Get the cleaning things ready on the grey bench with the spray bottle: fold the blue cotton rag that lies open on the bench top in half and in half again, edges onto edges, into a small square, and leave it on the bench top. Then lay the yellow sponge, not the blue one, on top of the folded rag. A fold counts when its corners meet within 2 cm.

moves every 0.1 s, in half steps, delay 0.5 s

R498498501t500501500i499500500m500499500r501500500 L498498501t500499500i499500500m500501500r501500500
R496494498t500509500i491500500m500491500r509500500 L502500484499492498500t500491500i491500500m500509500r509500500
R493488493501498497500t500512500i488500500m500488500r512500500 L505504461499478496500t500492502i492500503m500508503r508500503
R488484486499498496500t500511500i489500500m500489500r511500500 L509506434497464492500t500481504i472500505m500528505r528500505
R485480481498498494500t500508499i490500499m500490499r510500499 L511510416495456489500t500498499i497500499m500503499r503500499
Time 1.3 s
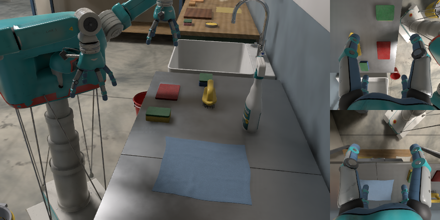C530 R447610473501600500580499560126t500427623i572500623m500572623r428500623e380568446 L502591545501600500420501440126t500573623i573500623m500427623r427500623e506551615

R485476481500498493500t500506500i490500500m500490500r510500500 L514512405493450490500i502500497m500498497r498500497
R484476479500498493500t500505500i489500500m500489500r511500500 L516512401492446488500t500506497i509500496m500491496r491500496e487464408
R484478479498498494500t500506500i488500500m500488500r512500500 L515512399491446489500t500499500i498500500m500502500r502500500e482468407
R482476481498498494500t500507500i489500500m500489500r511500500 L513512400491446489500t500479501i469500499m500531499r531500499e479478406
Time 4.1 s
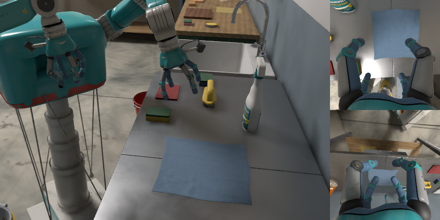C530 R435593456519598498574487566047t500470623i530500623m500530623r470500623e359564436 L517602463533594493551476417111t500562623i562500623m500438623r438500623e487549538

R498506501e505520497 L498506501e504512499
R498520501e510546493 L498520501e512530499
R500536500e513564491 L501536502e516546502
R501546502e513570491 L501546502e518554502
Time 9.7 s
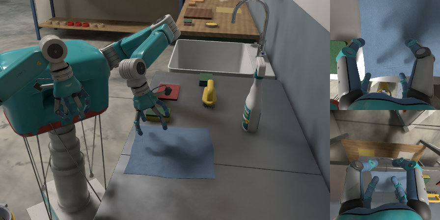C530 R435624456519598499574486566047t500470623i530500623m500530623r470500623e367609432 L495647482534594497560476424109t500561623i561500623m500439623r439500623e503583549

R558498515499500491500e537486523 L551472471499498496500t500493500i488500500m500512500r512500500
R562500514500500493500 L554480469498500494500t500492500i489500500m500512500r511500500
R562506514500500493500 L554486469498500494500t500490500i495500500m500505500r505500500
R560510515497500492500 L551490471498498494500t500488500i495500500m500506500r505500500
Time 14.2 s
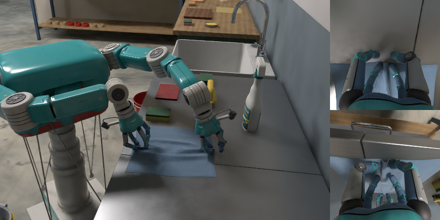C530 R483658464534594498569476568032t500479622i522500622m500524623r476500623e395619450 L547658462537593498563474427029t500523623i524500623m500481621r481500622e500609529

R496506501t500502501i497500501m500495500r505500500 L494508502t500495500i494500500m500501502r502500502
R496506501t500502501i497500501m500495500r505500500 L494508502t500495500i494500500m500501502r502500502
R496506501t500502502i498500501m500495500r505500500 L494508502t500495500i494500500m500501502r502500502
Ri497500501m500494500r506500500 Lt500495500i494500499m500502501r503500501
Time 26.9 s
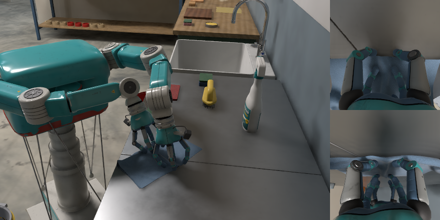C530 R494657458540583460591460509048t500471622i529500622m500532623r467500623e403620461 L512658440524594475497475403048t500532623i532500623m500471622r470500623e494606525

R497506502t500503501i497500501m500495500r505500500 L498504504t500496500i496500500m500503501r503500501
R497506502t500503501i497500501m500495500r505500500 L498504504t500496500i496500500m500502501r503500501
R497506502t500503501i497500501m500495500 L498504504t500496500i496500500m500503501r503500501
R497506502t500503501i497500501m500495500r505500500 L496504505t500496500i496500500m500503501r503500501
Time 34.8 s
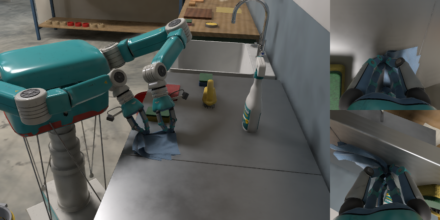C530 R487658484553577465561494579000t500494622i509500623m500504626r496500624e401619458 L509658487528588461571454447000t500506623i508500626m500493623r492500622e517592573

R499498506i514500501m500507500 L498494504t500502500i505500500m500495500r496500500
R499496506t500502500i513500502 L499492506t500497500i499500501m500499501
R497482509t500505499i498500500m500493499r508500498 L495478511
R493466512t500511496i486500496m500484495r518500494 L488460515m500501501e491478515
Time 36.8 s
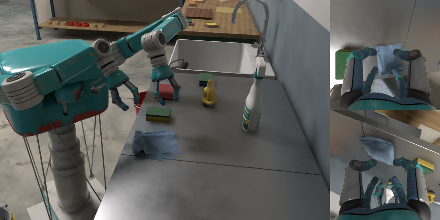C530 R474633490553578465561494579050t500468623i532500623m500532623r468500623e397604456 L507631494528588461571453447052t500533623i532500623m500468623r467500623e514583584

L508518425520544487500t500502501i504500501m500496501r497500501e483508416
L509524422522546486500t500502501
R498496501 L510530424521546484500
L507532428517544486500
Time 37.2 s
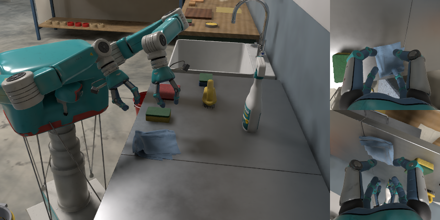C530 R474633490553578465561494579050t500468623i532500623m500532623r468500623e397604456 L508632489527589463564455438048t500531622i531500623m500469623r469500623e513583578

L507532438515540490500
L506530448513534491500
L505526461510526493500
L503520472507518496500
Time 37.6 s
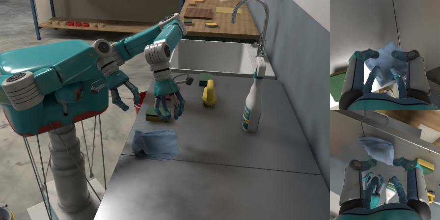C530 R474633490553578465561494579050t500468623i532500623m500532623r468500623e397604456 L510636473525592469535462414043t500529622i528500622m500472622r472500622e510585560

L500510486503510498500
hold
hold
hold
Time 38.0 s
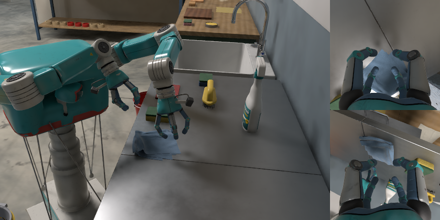C530 R474633490553578465561494579050t500468623i532500623m500532623r468500623e397604456 L513644459524594474505472404049t500531623i531500623m500469623r469500623e506592544

L510514493499496498500
L519532485499494498500
L514542488500494500500
L507538496
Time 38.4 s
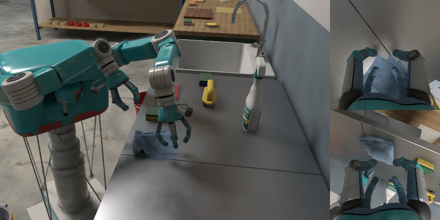C530 R474633490553578465561494579050t500468623i532500623m500532623r468500623e397604456 L513647455524594476496476403049t500531623i531500623m500469623r469500623e504595540

L502530499
L500522500
L498510501
hold
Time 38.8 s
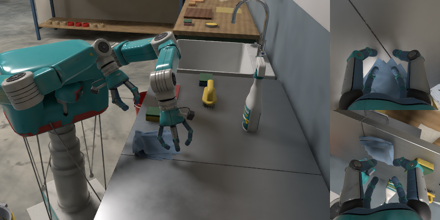C530 R474633490553578465561494579050t500468623i532500623m500532623r468500623e397604456 L515651453525594476498476403049t500531623i531500623m500469623r469500623e503597538

Lr499500501
hold
Lm500497502r498500501
Lm500496502
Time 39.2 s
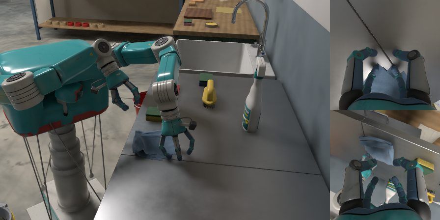C530 R474633490553578465561494579050t500468623i532500623m500532623r468500623e397604456 L516658452525594476500475403047t500531623i531500623m500470622r469500623e504601537

Lt500496500i497500500m500501502r503500501
L501504504t500488500i489500500m500510501r511500500
L499506506500498500500m500510501
L500506507t500488500i489500500m500511500r512500500
L500504507500496500500t500495500i493500500m500504500r504500500
L501502509t500495500m500503501r504500501
L501502509500496500500t500498500i495500500
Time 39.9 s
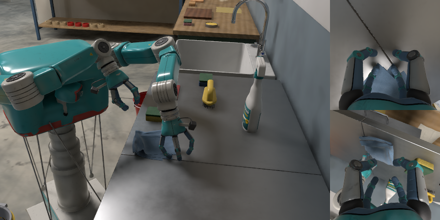C530 R474633490553578465561494579050t500468623i532500623m500532623r468500623e397604456 L516658452525594476500476403044t500529623i530500623m500472623r471500623e504601537

L501502509502494499500t500492496i490500495m500509496r510500496
L501502509502492499500t500499500i497500500m500499501r500500501
L501502509500492500500r498500501
L501498509500492500500t500503502m500494503r494500503
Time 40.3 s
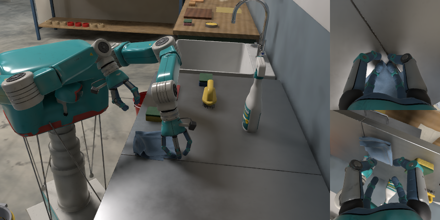C530 R474633490553578465561494579050t500468623i532500623m500532623r468500623e397604456 L516659454525594477502475403019t500517623i519500623m500485622r484500622e505601537

L500500507500492500500m500494503r494500503
L499502506500492500500m500494503r494500503
L499502506m500493503
Lm500493503r494500503
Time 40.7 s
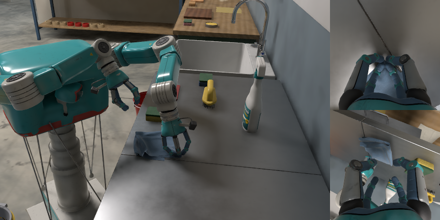C530 R474633490553578465561494579050t500468623i532500623m500532623r468500623e397604456 L516659455526594478506476403009t500512622i513500621m500490621r489500621e505600538

Lm500493503r494500503
Lm500493503r493500502
Lm500492503
Lr493500502
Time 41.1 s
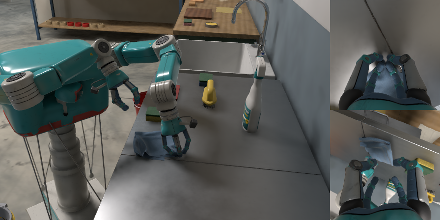C530 R474633490553578465561494579050t500468623i532500623m500532623r468500623e397604456 L516659456528594479512475404013t500515623i515500623m500488622r487500622e505600538

Lm500492503r493500503
L499502503t500504500i504500500m500487503r489500503
L499492503t500513500i513500500m500477502r479500502
L498482501t500521500i521500500m500466500r468500500
L497480499500504500500t500526500i527500500m500459496r461500496
L494484499500508500500t500521500i523500500m500462493r472500496
L493486497500510500500m500488498r491500499
L495486496500510500500m500505501r503500501
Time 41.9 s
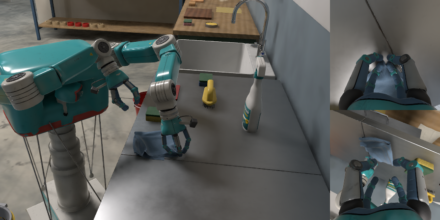C530 R474633490553578465561494579050t500468623i532500623m500532623r468500623e397604456 L517659456528594479512475404017t500515623i515500623m500485623r484500623e505599539

L495486496500510500500m500513503r507500502
L493486497500510500500
L493486497500510500500r503500500
L495486496500510500500
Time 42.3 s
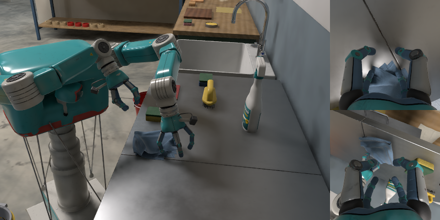C530 R474633490553578465561494579050t500468623i532500623m500532623r468500623e397604456 L516656456527594479509476403081t500541623i539500623m500447622r449500622e505598539

L495486496500510500500
L493488497500510500500
L493488497500510500500
L495486496500510500500
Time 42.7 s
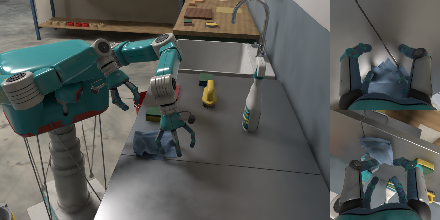C530 R474633490553578465561494579050t500468623i532500623m500532623r468500623e397604456 L515654455525594477502476403082t500546623i546500623m500451623r452500623e505598539

L494486494498510501500
L493488497497510499500
L496488498499510498500
L496488498500510500500
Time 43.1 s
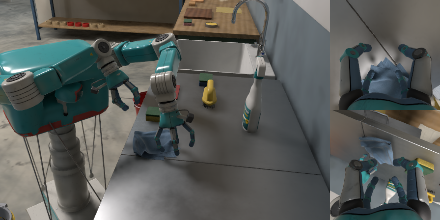C530 R474633490553578465561494579050t500468623i532500623m500532623r468500623e397604456 L514651454523594476494476403080t500546623i546500623m500453623r453500623e504597539

L493490497500508500500
L494492499500506500500
L497492499
L498494501500502500500
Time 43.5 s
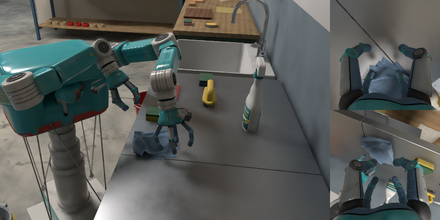C530 R474633490553578465561494579050t500468623i532500623m500532623r468500623e397604456 L513649453521594473487476404080t500546623i546500623m500453623r453500623e504597539

L498496501
hold
R500498500 L502498503502502499500
R501498487506500501500 L515500512507514496500
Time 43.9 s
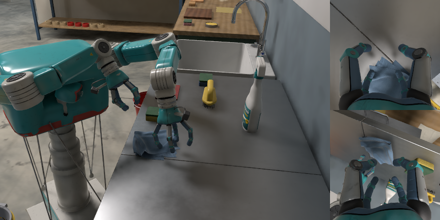C530 R474633490553578465561494579050t500468623i532500623m500532623r468500623e397604456 L512648452520594472481476405080t500546623i546500623m500453623r453500623e504597539

R504498473511502502500 L530500521516528492500
R507498460515502504500 L545502528523540492500
R509502448519500507500 L549504530526546492500
R513508429526502507500 L541508526522538493500
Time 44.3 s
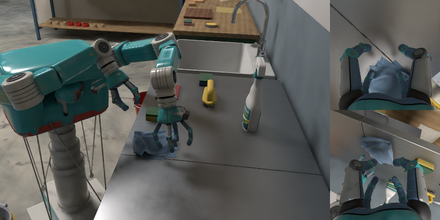C530 R474633490553578465561494579050t500468623i532500623m500532623r468500623e397604456 L512647452519594472480476405080t500546623i546500623m500453623r453500623e504597539

R516514412533504510500 L528512517514528496500
R515520411533502510500 L514512510508516497500
R515524421529502507500 L506510506
R511524440523502506500 L499516503
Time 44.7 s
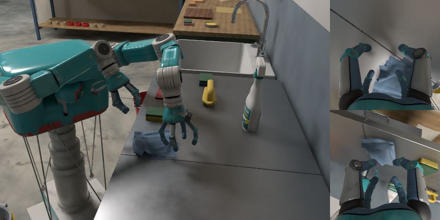C530 R475633485551581471562490578050t500468623i532500623m500532623r468500623e395606453 L518648456519596479462488408080t500546623i546500623m500453623r453500623e505598539

R507518457515502504500 L498522501
R503508479507500503500 L499526503
L499522503e502504499
R499498503 L498512501
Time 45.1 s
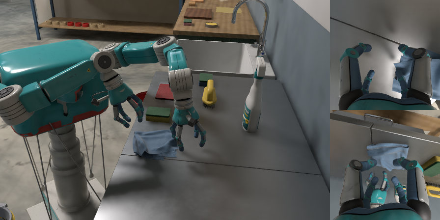C530 R478637468544589489564478574050t500468623i532500623m500532623r468500623e391613447 L525651460518597487443500418080t500546623i546500623m500453623r453500623e505601538

hold
L499504491500508500500
L498504482500516500500
L496502476499520498500
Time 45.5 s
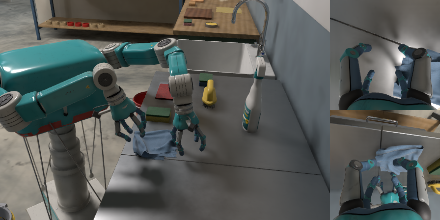C530 R480641458541591500566471570050t500468623i532500623m500532623r468500623e391616446 L525656460518597487442500418080t500546623i546500623m500453623r453500623e506603538

L495502474499520498500r498500501
L495504474499520498500
L495504474499522498500r498500502
L494504473497522499500
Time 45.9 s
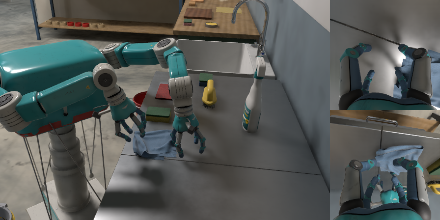C530 R480641458541591499565471570050t500468623i532500623m500532623r468500623e391617446 L525657459518598487441500420080t500546623i546500623m500453623r454500622e506603538

L494504473497522499500
L495506474499522498500r498500501
L496506479499518498500
L498506487499510498500
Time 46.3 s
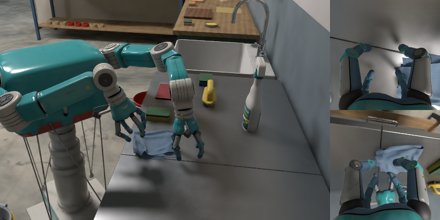C530 R480641458541591499565471570050t500468623i532500623m500532623r468500623e391617446 L524657454516598485430500429080t500546623i546500623m500453623r454500622e502605533

hold
hold
L499506498
hold
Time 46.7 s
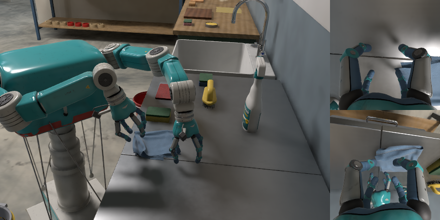C530 R480641458541591499565471570050t500468623i532500623m500532623r468500623e391617446 L523657449513598482419500442080t500546623i546500623m500453623r453500623e498608528

Lr499500501
hold
hold
R500496500
R502496499
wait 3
L498506494497502499500r499500500
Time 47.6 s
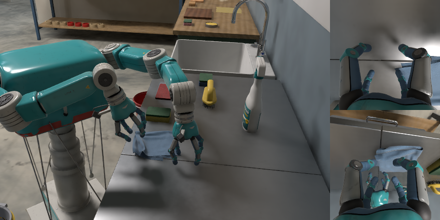C530 R480641458541591499565471570050t500468623i532500623m500532623r468500623e391617446 L523657447512598482416500445080t500546623i546500623m500453623r453500623e496609526

L495506489497504499500
L493506486499506498500
L493506486r499500501
L494502492497502499500
L498498497
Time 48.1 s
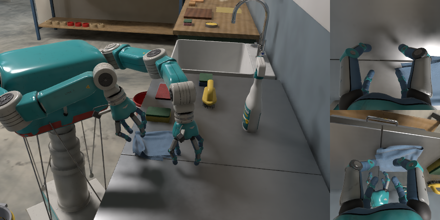C530 R480641458541591499566471570050t500468623i532500623m500532623r468500623e391616446 L523657447512598482416500445080t500546623i546500623m500453623r453500623e496609526

L499494498
L497492499
L493494500499502498500
L490494499499504498500
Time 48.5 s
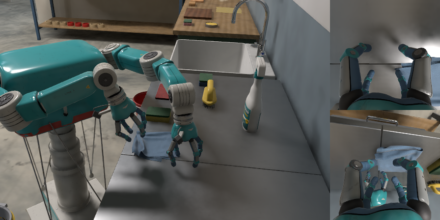C530 R480641458541591499565471570050t500468623i532500623m500532623r468500623e391616446 L521657445512598482415500448080t500546623i546500623m500453623r454500623e493610523

L487496499500506500500
L487496499r501500499
R498498501 L488496501500504500500
L488496501500504500500
